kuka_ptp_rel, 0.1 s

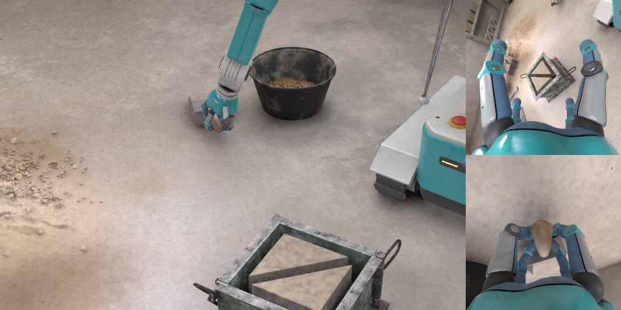R joints 41 51 -105 30 91 -7 111, 254 -683 38, 0 -36 -93, -4 -93 36, 22, tips 0 -14 121, 13 0 120, 0 21 120, -21 0 120. L joints 36 40 -17 110 89 -63 27, 473 112 412, 6 -88 -47, -100 -1 -9, 126, tips 0 73 123, 73 0 123, 0 -73 123, -73 0 123. Torso joints 13. Camera 1572 462 1168, -63 -52 -58, -62 79 -3

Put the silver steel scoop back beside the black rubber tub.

R: PTP_REL {A1 -0.25, A2 -0.50, A3 0.00, A4 -0.86, A5 -0.10, A6 0.31, A7 0.14}
R: GRIP(20.3)
R: SET_thumb({thumb_x 0.0, thumb_y -2.3, thumb_z 1.2})
R: SET_index({index_x 3.2, index_y -2.0, index_z 1.2})
R: SET_middle({middle_x 2.0, middle_y 8.1, middle_z 2.1})
R: SET_ring({ring_x -7.1, ring_y -2.0, ring_z 2.1})
